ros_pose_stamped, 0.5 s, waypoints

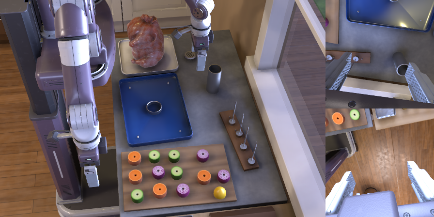R 68 -547 1168, 0 0 -100, 0 -100 0, 94. L 447 -73 1103, 0 0 -100, 0 100 0, 94. Base. Camera 182 -1234 2195, 8 65 -76, 99 -12 0
right_pose: {position: {x: 0.0680, y: -0.5472, z: 1.1685}, orientation: {x: -1.000, y: 0.000, z: 0.001, w: 0.001}}
right_gripper: {position: 0.0940}
left_pose: {position: {x: 0.4467, y: -0.0731, z: 1.1032}, orientation: {x: 0.000, y: -1.000, z: -0.001, w: 0.001}}
left_gripper: {position: 0.0940}
base: {forward: 0.0000, left: 0.0000, turn_left: 0.000}

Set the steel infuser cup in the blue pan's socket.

right_pose: {position: {x: 0.0689, y: -0.5474, z: 1.1683}, orientation: {x: -1.000, y: 0.000, z: 0.000, w: 0.001}}
left_pose: {position: {x: 0.5384, y: 0.0306, z: 0.9746}, orientation: {x: 0.027, y: -1.000, z: -0.001, w: -0.004}}
left_gripper: {position: 0.0760}
base: {forward: -0.0002, left: 0.0000, turn_left: 0.000}
